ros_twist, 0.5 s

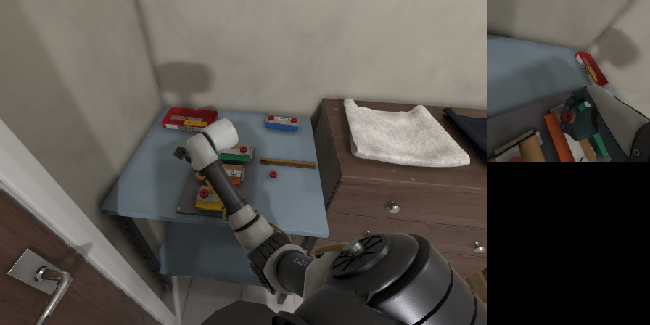R 547 -296 57, 0 1 -100, 99 -16 0, 18, tips 15 30 124, 24 62 125, 6 63 125, -10 41 58, -21 40 52. Base. Head -39 44. Camera 69 -56 611, 53 -45 -72, -63 -77 2

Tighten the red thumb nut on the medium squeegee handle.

twist: {linear: {x: -0.001, y: 0.001, z: 0.001}, angular: {x: 0.01, y: -0.01, z: -2.06}}
gripper: {position: 0.003}
thumb: {thumb_x: 0.003, thumb_y: 0.001, thumb_z: 0.000}
index: {index_x: 0.000, index_y: 0.000, index_z: 0.000}
middle: {middle_x: 0.000, middle_y: 0.000, middle_z: 0.000}
ring: {ring_x: -0.001, ring_y: 0.005, ring_z: -0.004}
little: {little_x: -0.001, little_y: 0.002, little_z: -0.002}
cmd_vel: {linear: {x: 0.000, y: 0.000}, angular: {z: 0.000}}
head: {pan: 0.00, tilt: 0.00}
